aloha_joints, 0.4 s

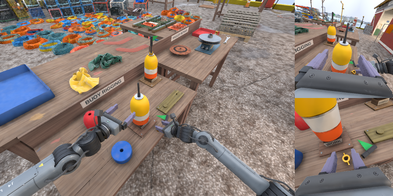R joints 21 40 -31 92 -28 -24 -130, 633 -221 750, 74 36 -57, 44 -90 0, 45. L joints 69 38 -89 100 4 -17 -106, 638 -22 957, 69 -71 -17, -72 -70 0, 94. Torso joints 311. Base. Head -16 46. Camera 238 -22 1446, 67 -19 -72, -28 -96 0
[1.210, 0.661, -1.559, 1.746, 0.074, -0.297, -1.848, 1.00, 0.362, 0.690, -0.544, 1.606, -0.481, -0.423, -2.274, 0.48, 0.311, 0.000, 0.000, 0.000, -0.281, 0.801]

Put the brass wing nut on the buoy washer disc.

[1.210, 0.662, -1.559, 1.747, 0.074, -0.297, -1.848, 1.00, 0.363, 0.683, -0.551, 1.590, -0.470, -0.415, -2.285, 0.48, 0.311, 0.000, 0.000, 0.000, -0.281, 0.803]
